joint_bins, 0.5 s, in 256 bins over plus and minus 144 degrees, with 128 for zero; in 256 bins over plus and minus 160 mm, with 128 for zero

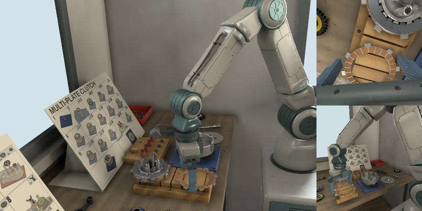R joints -21 18 21 117 -9 47 24, 388 267 877, -1 0 -100, 39 -92 0, 110. Torso joints 413. Base. Camera 230 1056 1402, 27 -90 -35, -96 -26 -6

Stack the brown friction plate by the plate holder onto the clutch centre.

128 127 128 129 128 127 128 255 128 128 128 128
